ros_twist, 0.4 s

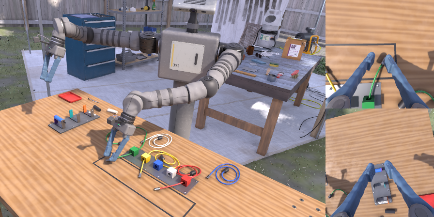R 506 -591 264, 38 -18 -91, -42 -91 0, 26. L 671 -183 40, 40 -25 -88, -53 -85 0, 27. Camera 1476 206 712, -88 -20 -44, -26 96 9

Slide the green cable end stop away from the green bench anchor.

right_twist: {linear: {x: 0.000, y: 0.000, z: 0.000}, angular: {x: 0.00, y: 0.00, z: 0.00}}
right_gripper: {position: 0.026}
left_twist: {linear: {x: -0.081, y: 0.098, z: 0.186}, angular: {x: -0.02, y: -0.04, z: 0.07}}
left_gripper: {position: 0.060}
